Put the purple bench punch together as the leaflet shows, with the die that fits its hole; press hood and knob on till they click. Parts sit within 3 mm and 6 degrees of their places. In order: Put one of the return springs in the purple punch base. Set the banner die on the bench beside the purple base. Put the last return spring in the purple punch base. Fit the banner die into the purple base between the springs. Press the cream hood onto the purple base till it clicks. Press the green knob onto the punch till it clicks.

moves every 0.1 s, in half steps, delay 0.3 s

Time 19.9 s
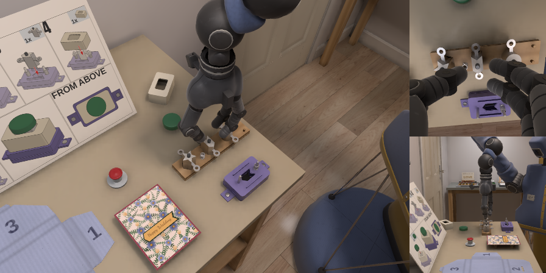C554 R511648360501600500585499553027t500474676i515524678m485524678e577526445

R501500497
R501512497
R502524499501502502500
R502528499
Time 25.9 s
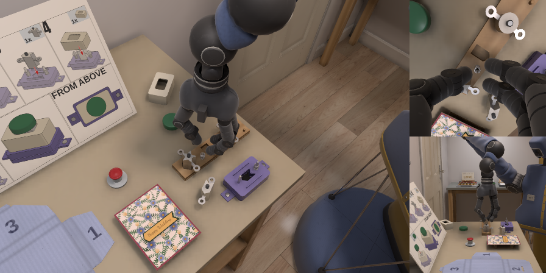C554 R508652356500600501595500470014t500481677i515518679m485518678e567535446

R501512497
R501524497
R502528499498500501500
R502524499
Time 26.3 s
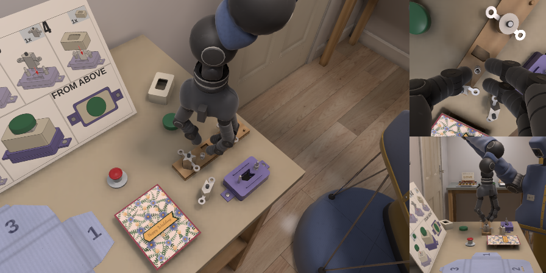C554 R508652356500600501595500470014t500481677i515518679m485518678e567535446

R502520499
R503518497t500504500i500495500m500495500
R503512497t500505500i500494500
R501504497t500505500i500494500m500494500
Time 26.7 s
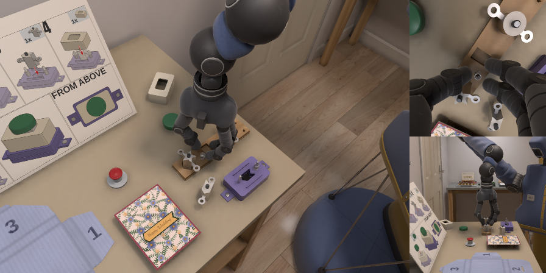C554 R508658357500600500595500470014t500481677i515518679m485518678e565538447

Rt500505500i500494500m500494500
R502498499t500505500i500494500m500498500
Rt500502499i500498499m500498499
Rt500502498m500497498
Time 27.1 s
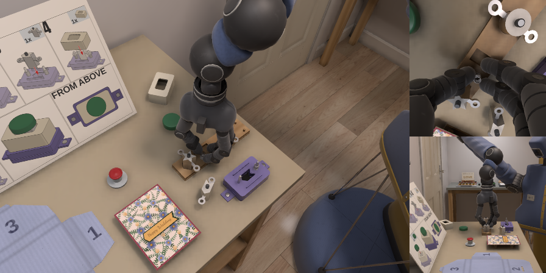C554 R508661356500600500595500470004t500486677i515512679m485513679e563540447

hold
Rt500504499i500498499m500494498
hold
hold
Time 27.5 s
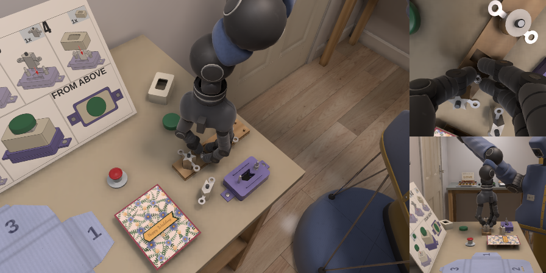C554 R508661356500600500595500470001t500487677i515509678m485513679e563540447

R501478497
R503458497e515478493
R514442487e524470489
R529440476
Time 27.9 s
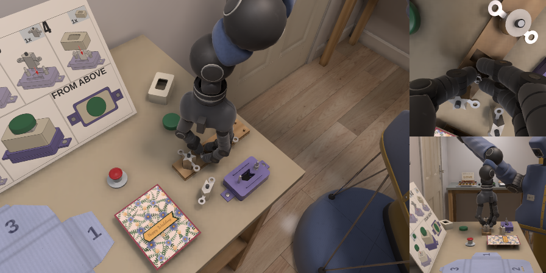C554 R508661356500600500595500470000t500488677i515507677m485512679e563540447

R550456456
R568478441
R571494438
R561498446e499494472
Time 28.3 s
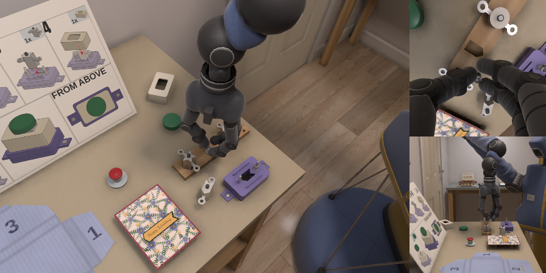C554 R512649353499600500595500470000t500488677i515507677m485512679e568535446

R545502463
R530504474
R516504486
hold
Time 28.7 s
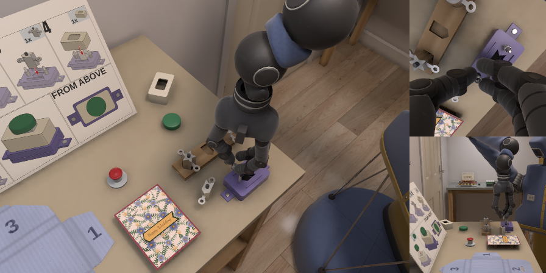C554 R525648342499600500595501470000t500488677i515507677m485512679e569532441

hold
hold
R501502497
R502508495
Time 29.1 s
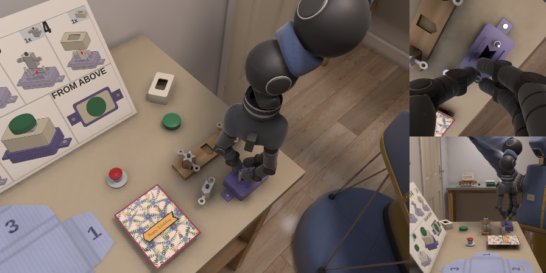C554 R528649340500600500595500470000t500488677i515507677m485512679e569532439

R502512495
R501512497
R502514499
R502518499t500502499m500496499
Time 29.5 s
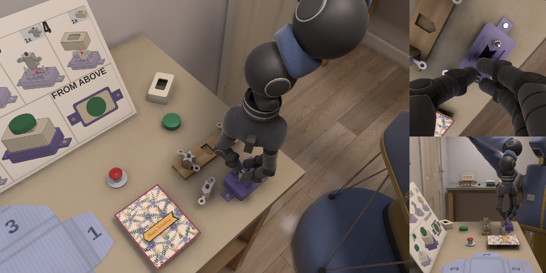C554 R528650339500600500595500470000t500488677i515507677m485512679e568533439

R501520497t500501500m500499500
R501520497t500499500i500501500m500501500
R503512497t500498500i500503500m500502500
R504504498t500497499i500504500m500503499
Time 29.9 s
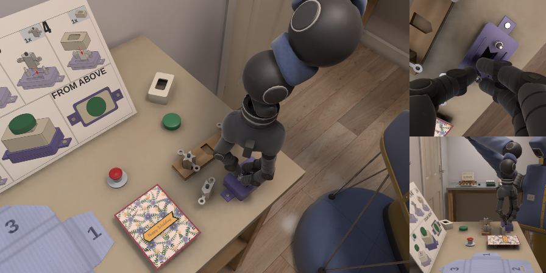C554 R528654339500600500595500470000t500488677i515507677m485513679e566534439

Rt500496499i500505500m500504499
R502498499t500495500i500506501
Rt500497500i500506501m500502500
R501496497
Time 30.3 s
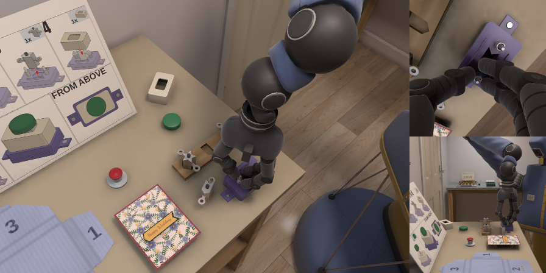C554 R528657339500600500595500470004t500485677i515509677m485515679e565536439

R501482497
R499464498t500496500i500505500m500504500
R489446494500502500500t500494500i500507500m500506500e520476491
R474440485500506500500
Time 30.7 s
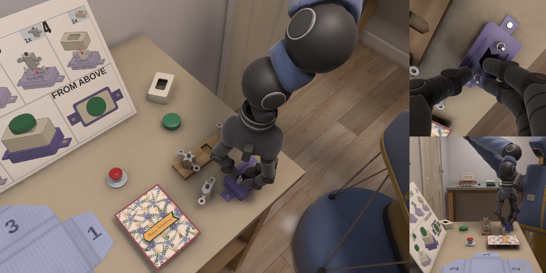C554 R528657339500600500595500470013t500481676i515516678m485518678e565536439

R449456474502512499500
R429482468502516499500
R430506470500516500500
R446518476500512500500
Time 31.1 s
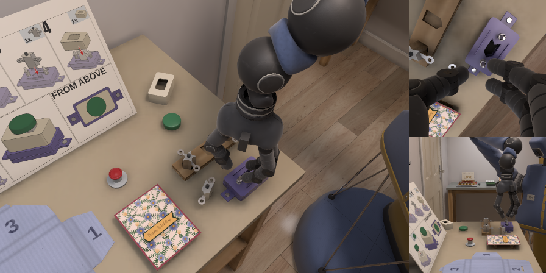C554 R523646337500600500595500467024t500476676i515523678m485523678e568532437

R473524488501508502500
R493524494e487514490
R502516499e493508499
Re496504500
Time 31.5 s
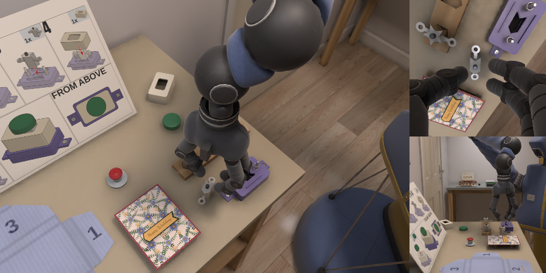C554 R511647333501600500591499459025t500475676i515523678m485523678e564535428

hold
hold
R502512499500496500500
R503524501500494500500
R503530501
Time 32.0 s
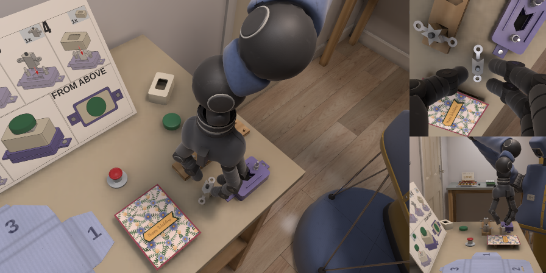C554 R510651332500600500590500457025t500475676i515523678m485523678e563536427

R504526498500498500500
R504522498
R502518499t500504500i500496500m500496500
R502512499i500495500m500495500
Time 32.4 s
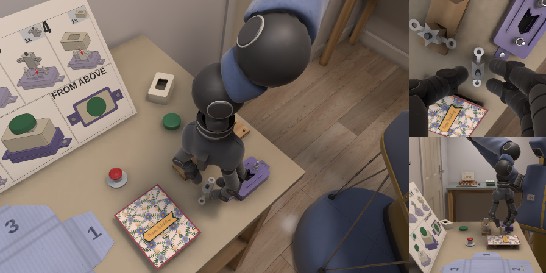C554 R510655332500600500592500460025t500475676i515523678m485523678e561538427

Rt500504500i500495500m500495500
Rt500504500i500495500m500495500
Rt500504500i500495500m500495500
Rt500499500i500500499m500495500
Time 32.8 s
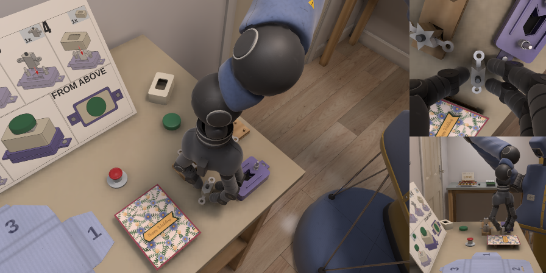C554 R510659333500600500592500460021t500477676i515522678m485522678e559541427

Rt500503499i500498499m500498499
Rt500508497i500495498m500495498
Rt500510496i500494498m500495497
R501494497i500494498
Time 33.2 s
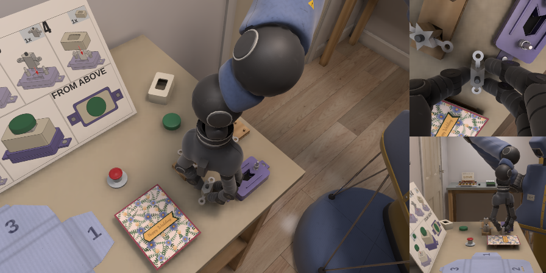C554 R510659333500600500592500460015t500480677i515518678m485517679e559541427

R501478497t500508497m500494497
R504456498e519478498
R509432500500502500500e529466500
R518420505500508500500i500493498m500493498e532464508
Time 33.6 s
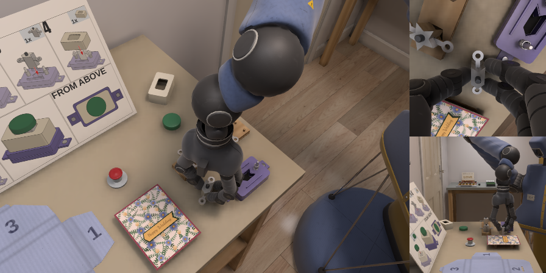C554 R510659333500600500592500460013t500482676i515517678m485517678e559541427

R545432517500524500500t500509497i500492498m500492498e528474533
R575458530500540500500t500510496i500491497m500491497e521486556
R586480536500546500500t500511496
R581498534502544499500
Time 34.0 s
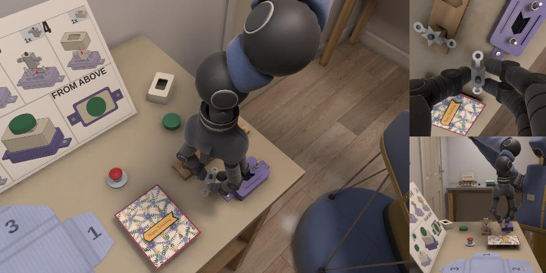C554 R511647333500600500591500458012t500482676i515517678m485516678e565534428

R563518522501534497500
R543532514501522497500
R520536506499512498500
R509534500e486518504
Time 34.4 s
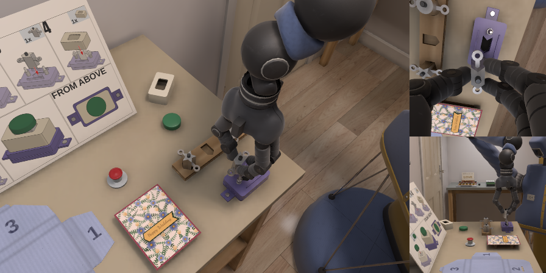C554 R527642340499600500574500433012t500482676i515516678m485516678e568533441

R504520498e490510498
hold
hold
hold
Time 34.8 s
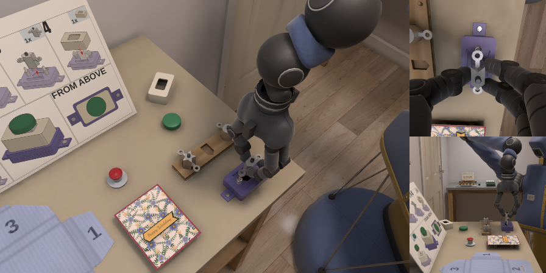C554 R532650342500600499567499425012t500482676i515516678m485516678e565537445

R499498498499504498500
R499500498497508497500
R500500500497508497500
R501498502497508497500
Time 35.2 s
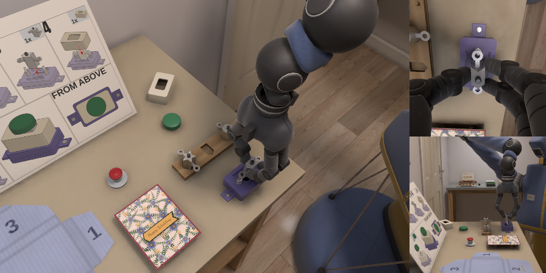C554 R533651342500600500567499426012t500482676i515516678m485516678e565537445

R502502499
R501508497
R503510497
R503510497
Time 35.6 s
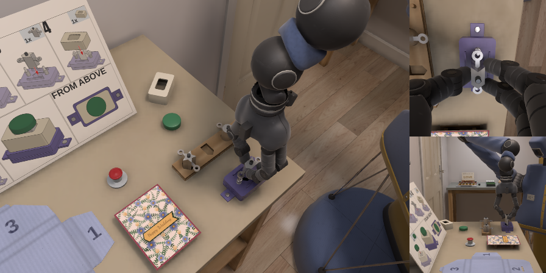C554 R532651342502600497563496422012t500482676i515516678m485516678e564539447

R502510499
R502510499
hold
hold
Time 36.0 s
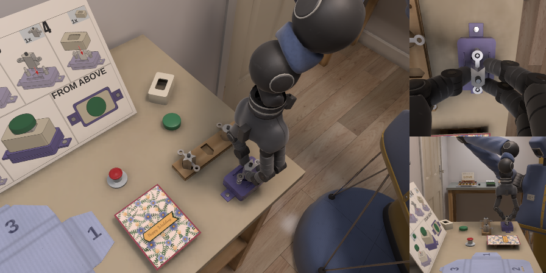C554 R532653342503600497562496422012t500482676i515516678m485516678e563541447

hold
Rt500508497i500494498m500493498
Rt500503499i500498499m500498499
Rt500499500i500501500m500501500
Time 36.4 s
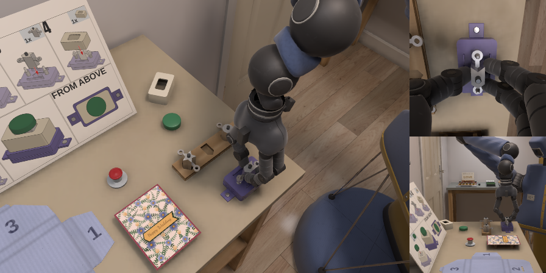C554 R532655342503600497562496422012t500482676i515516678m485516678e562542447

Rt500498500i500502500m500502500
Rt500497500i500503500m500503500
Rt500496500i500504500m500504500
Rt500496500i500504500m500505500
Ri500503500
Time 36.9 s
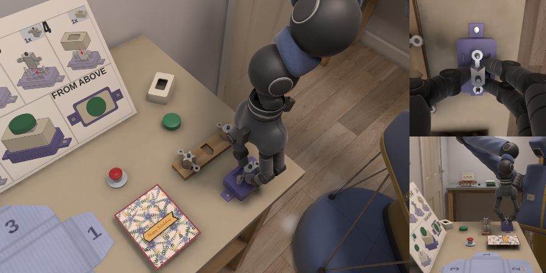C554 R532655342503600497562496422015t500480676i515518678m485518678e562542447

R502488499t500494500i500507500m500507500
R502466499t500486500i500515500m500514500
R491448510500496500500t500482500i500519500m500519500
R471446537500488500500e531474521
